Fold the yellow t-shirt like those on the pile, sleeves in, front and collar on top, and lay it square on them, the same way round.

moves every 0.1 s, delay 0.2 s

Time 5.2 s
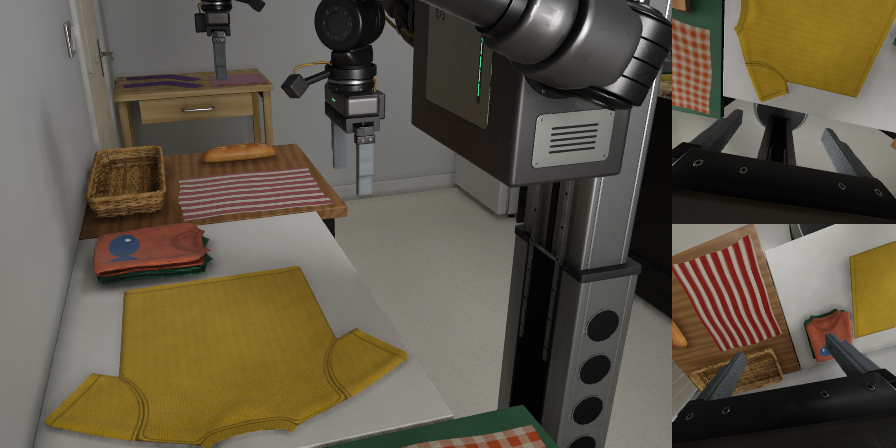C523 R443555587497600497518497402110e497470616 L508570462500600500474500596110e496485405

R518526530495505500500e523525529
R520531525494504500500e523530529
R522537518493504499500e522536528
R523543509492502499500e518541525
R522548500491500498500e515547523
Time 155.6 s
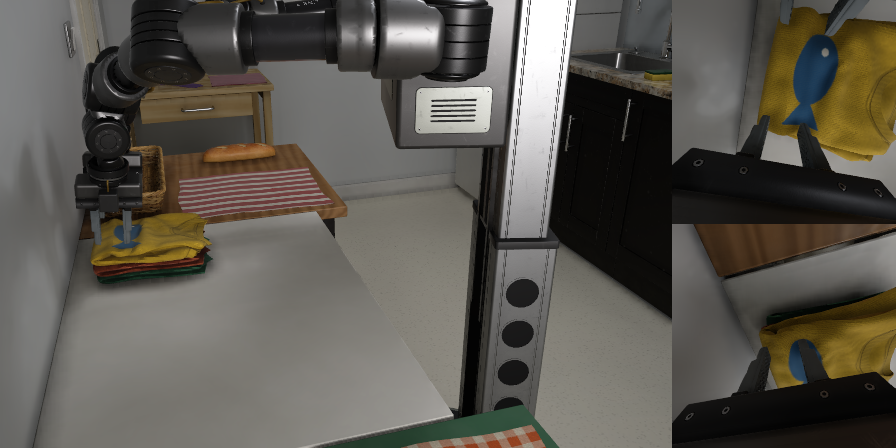C523 R389617546494598482596511526040e449529582 L398617516486598512596510526041e447521468

R527492508501500498509 L527492508501500498503
R526495507501500498500 L527496507501500498500
R524499506500500497511 L524499506500500498503e500495495
R523502506 L522502505500500498500e500496498
R522504506500500498500 L521503506500500498500
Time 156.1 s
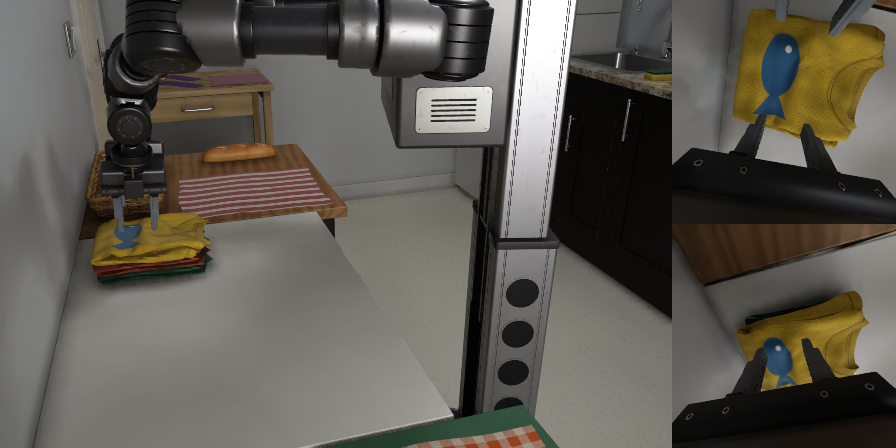C523 R402612549497599483596507526052e447521598 L410612519489599513596507526052e447517463

R521506507501500498500 L521506507501500498500
R520507506 L520507506501500498500
R513504503 L513504503
R505501501500500499503 L505501501500500499503
R500500500
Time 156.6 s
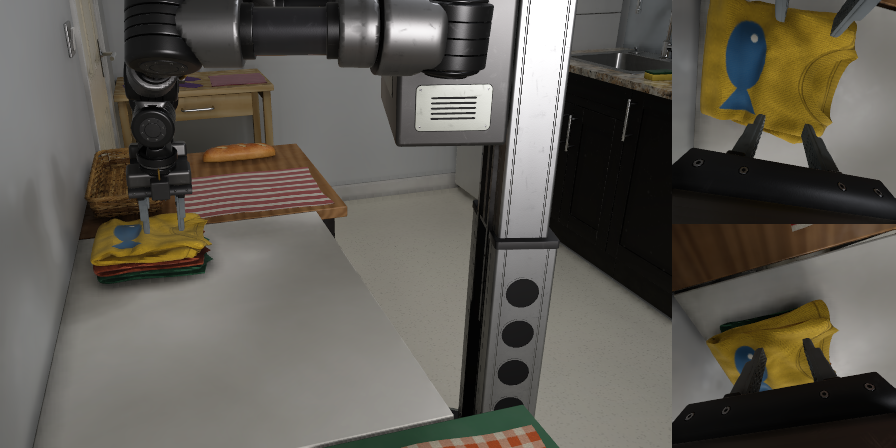C523 R413615552500599484596505526052e448522607 L421615522492599514596504526052e447518462

hold
hold
L500500499
hold
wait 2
R500501500 L500501500
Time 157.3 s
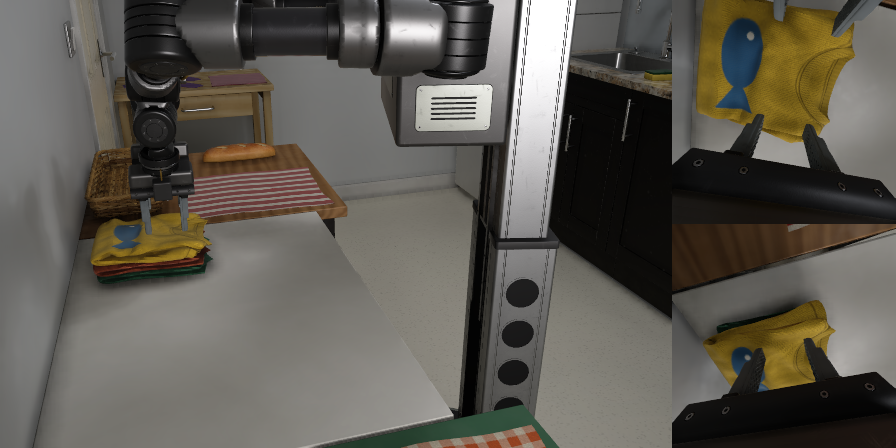C523 R413615552500599484596504526055e448522608 L421615522493599514596503526055e447518462

R500503500 L500504500
R501505500 L500506501500500501500
R501506500500499500500 L500506501
R500506500 L500505500
R500505500 L500505500
R501505500 L500505500
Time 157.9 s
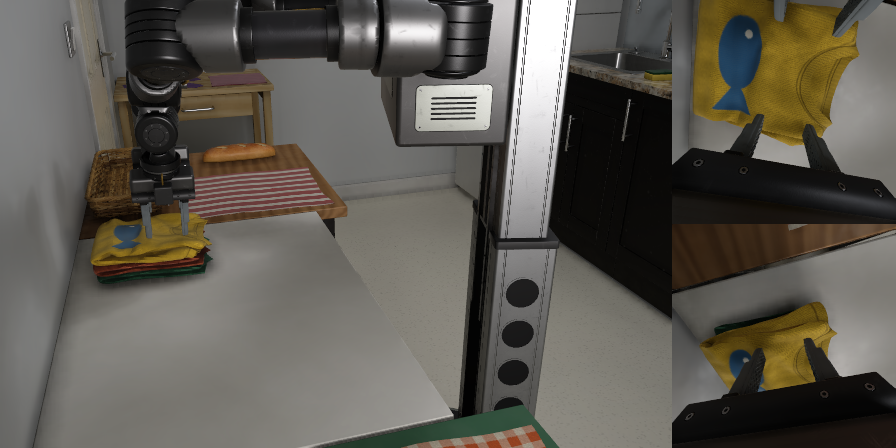C523 R413617553500599484596504527055e448523608 L421617522492599514596504526055e447520462

R501505500 L501506501
R500506500 L501506501
R500506500 L500506500
R500506500 L500505500
R500505500500500500497 L500505500500500500497
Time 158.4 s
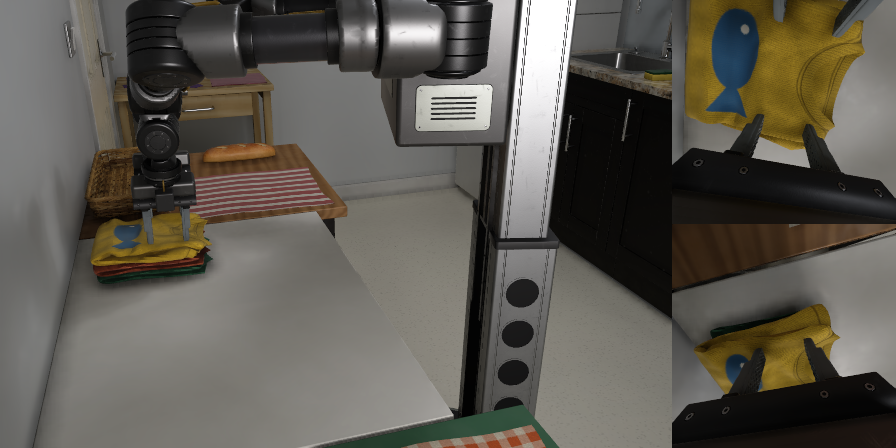C523 R413620552501599484596504527055e448525607 L421621522492599514596504526055e447522463

R500505500 L500506500
R500506500 L500506500
R500506500 L500506500500500500496
R500505500 L500505500
R500504500 L500504500500500500503
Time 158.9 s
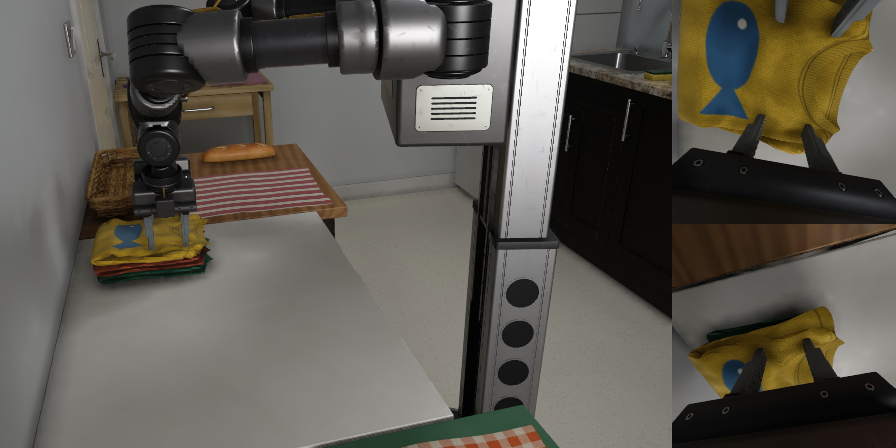C523 R413623552501599484596504527052e448527606 L421623522492599514596504526051e447524463

hold
R500502500500500500503
R500500500 L500500500
hold
hold
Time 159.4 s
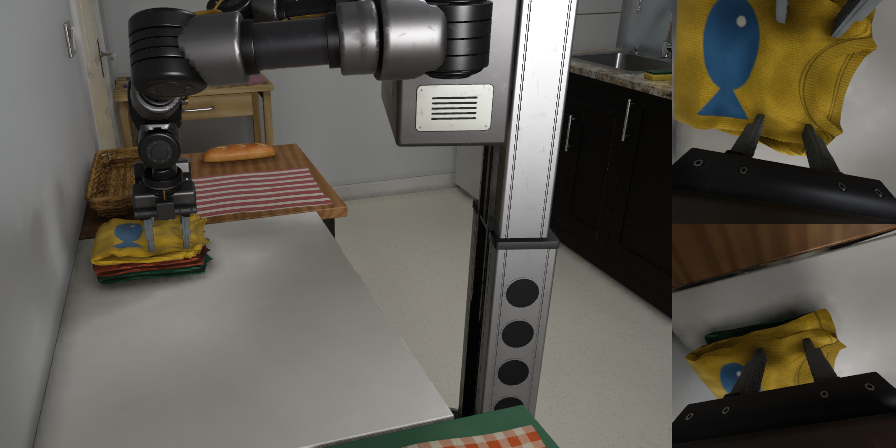C523 R413624553501599484596504527054e448528606 L421624522492599514596504526053e447525463

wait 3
R500493500 L501493499
R500485500500501499500 L501485499
R501479500500501499497 L501479500
R502477500500500500510 L503477500500499500511
R504474502500500501500 L506474500500499501500
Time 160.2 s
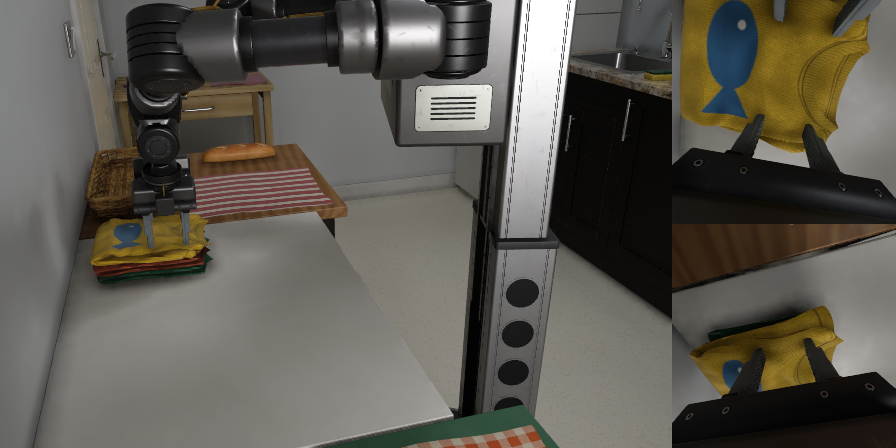C523 R413621553501599484596503527055e448526607 L421621522492599514596504526054e447523462

R509473503500500502523 L510473501499500502520
R514470503500500503500 L514471501498500503500
R518469505500500503515 L519469501498500503510
R520470506500500503500 L522470501
R522472506500500503505 L523472501498500502505e504477500
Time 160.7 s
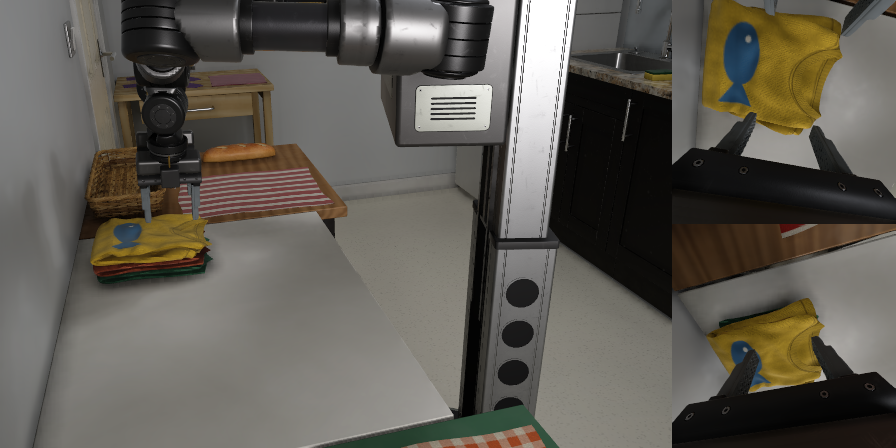C523 R417608554498599484596506526074e449517613 L425608522489599513596507527075e447514460

R522475506500500503500e507482518 L524475500498500502500e505476504
R523478507500500503505e507482515 L525478500498500502505
R524478508500500503500 L527479500498500502500
R527480509501500502505 L529480499497500502505
R528481510501500502500 L532481498497500502500
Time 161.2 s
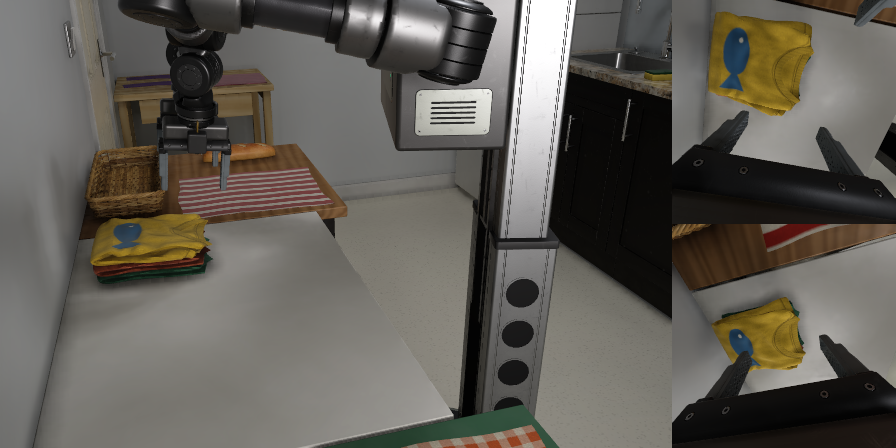C523 R428593557491598484596513526095e452507624 L438593522484598510595512527095e450501460

R530481510501500502505 L534481498498500502505e507476511
R531483512501500502500 L536483497498500502500e511467515
R533485512501500503505e509482510 L538485497498500502505e513466520
R535486513501500503500e511473507 L540486495497500501500e512471522
R534488513501500502500e511472505 L539488495497500501500e511477523
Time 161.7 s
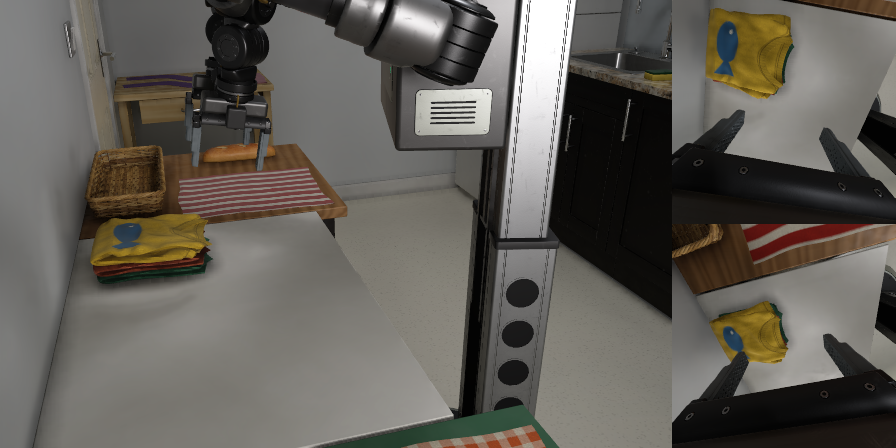C523 R443583562486598485595517526105e456499631 L455583521480598506595518527105e453488465

R521493508e508483503 L524493497e507486516
R507498503500500500500 L508499499
hold
R498501499 L498501500
hold
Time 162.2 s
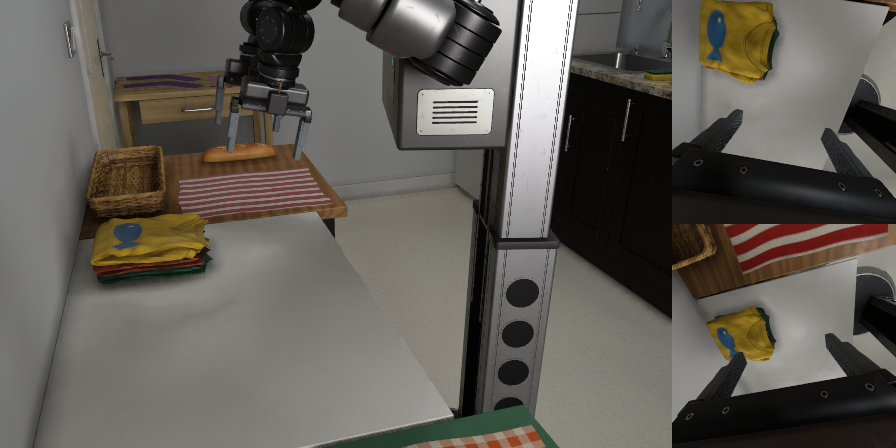C523 R456578567482597486594521526110e460490633 L470578520477597503594521526110e458478474

hold
R503499500 L503499501
R502499499 L502499501
hold
hold
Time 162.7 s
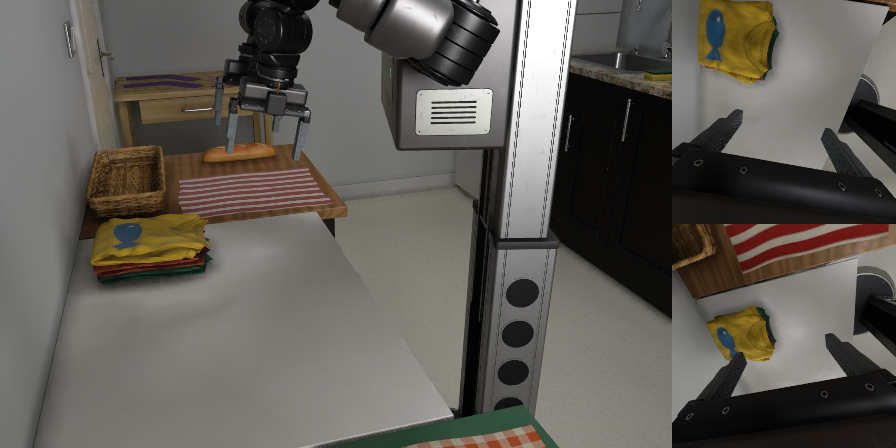C523 R456578567483597486594521526110e460490633 L470578520478597503594521526110e458478474

hold
hold
hold
hold
hold
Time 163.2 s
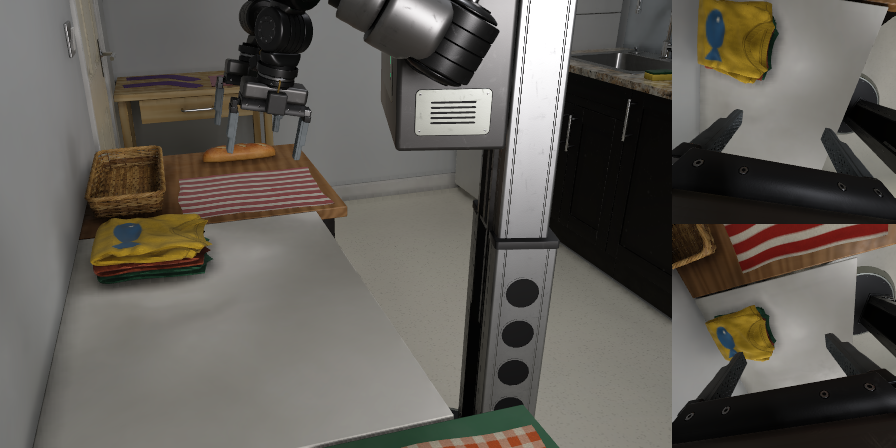C523 R456578567483597486594521526110e460489633 L470578520478597503594521526110e458478474

hold
hold
hold
hold
hold
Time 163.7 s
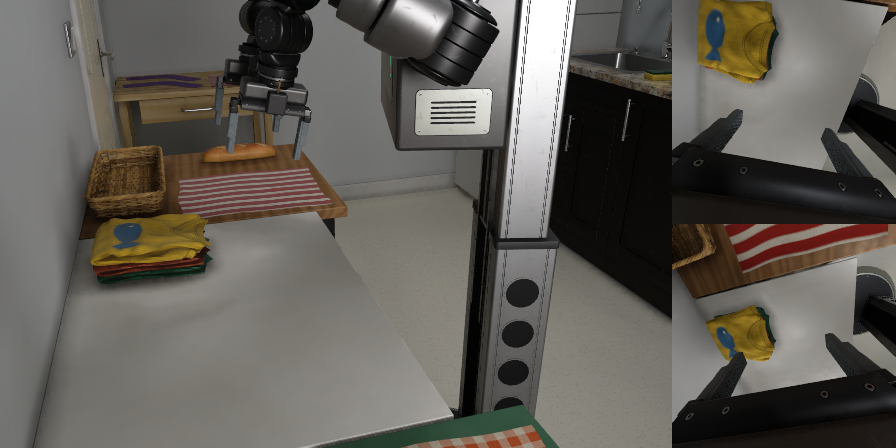C523 R456578567483597486594521526110e460489633 L470578520478597503594521526110e458478474

hold
hold
hold
hold
hold
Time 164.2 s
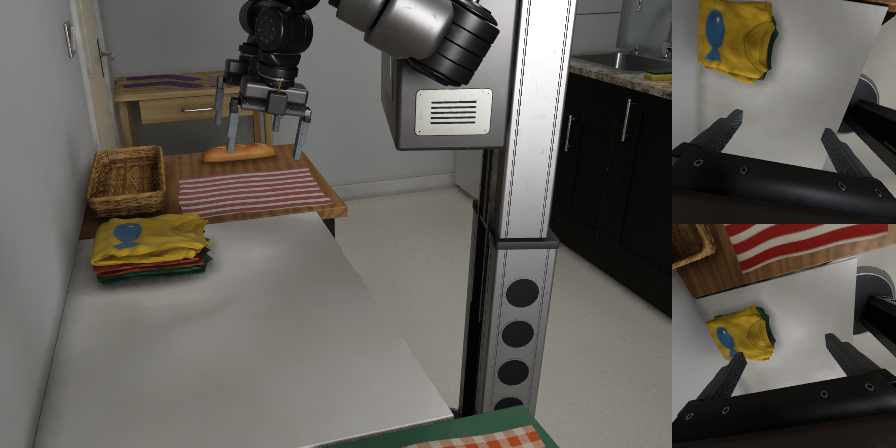C523 R456578567483597486594521526110e460489633 L470578520478597503594521526110e458478474

done
